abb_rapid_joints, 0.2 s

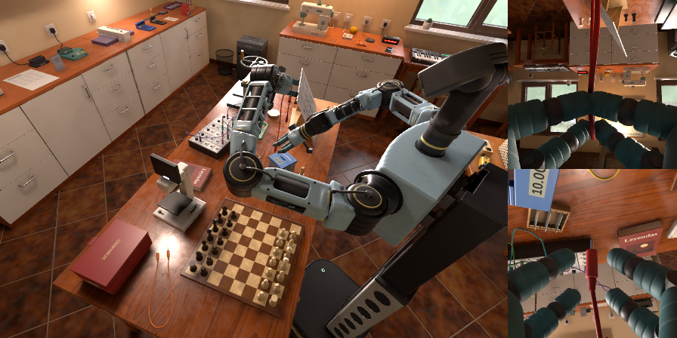R joints 86 33 -102 110 44 -56 -13, 534 -12 1010, 58 29 -76, -32 94 12, 23, tips 19 -20 130, 19 19 130, -19 19 130, -19 -18 130. L joints 92 39 -70 95 -71 53 73, 546 -13 1287, 28 -82 -50, 95 33 0, 0, tips 19 4 110, 19 -7 110, -19 -6 129, -19 7 129. Torso joints 781. Base. Camera -9 654 1734, 50 -48 -72, -65 -76 5
T_ROB_R: MoveAbsJ [86.1,32.7,-102.0,109.6,44.3,-56.1,-12.9], vmax, fine, tool0;
T_ROB_R: g_MoveTo 23.1;
T_ROB_R: Set_thumb [18.5,-20.3,130.4];
T_ROB_R: Set_index [18.6,19.0,130.3];
T_ROB_R: Set_middle [-18.6,18.9,130.1];
T_ROB_R: Set_ring [-18.6,-17.7,130.1];
T_ROB_L: MoveAbsJ [91.8,39.0,-69.5,94.6,-71.1,53.0,73.0], vmax, fine, tool0;
T_ROB_L: g_MoveTo 0.0;
T_ROB_L: Set_thumb [18.6,3.8,109.6];
T_ROB_L: Set_index [18.6,-6.7,109.8];
T_ROB_L: Set_middle [-18.6,-6.3,129.3];
T_ROB_L: Set_ring [-18.6,7.1,129.5];
Set_torso [780.8];
Set_base [0.0,0.0,0.0];

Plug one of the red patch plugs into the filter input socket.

T_ROB_R: MoveAbsJ [86.3,29.9,-101.7,103.5,46.7,-53.5,-15.7], vmax, fine, tool0;
T_ROB_R: g_MoveTo 28.0;
T_ROB_R: Set_thumb [18.5,-22.2,131.3];
T_ROB_R: Set_index [18.6,22.2,131.5];
T_ROB_R: Set_middle [-18.6,21.6,131.3];
T_ROB_R: Set_ring [-18.6,-22.4,131.2];
T_ROB_L: Set_thumb [18.6,-4.1,103.5];
T_ROB_L: Set_index [18.6,5.3,100.7];
T_ROB_L: Set_middle [-18.6,-2.6,127.9];
T_ROB_L: Set_ring [-18.6,3.2,127.9];
